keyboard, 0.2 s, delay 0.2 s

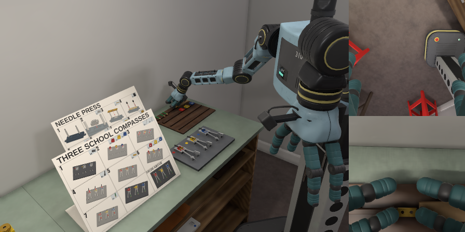R -45 793 1479, -38 87 31, 63 0 77, 18, tips 19 -17 109, 19 17 109, -19 17 109, -19 -17 109. L 209 346 387, 0 100 0, -17 0 99, 112, tips 19 66 131, 19 -66 131, -19 -66 131, -19 66 131. Base. Camera 814, -2 51 86, 100 5 0

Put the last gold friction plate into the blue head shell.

R> x11
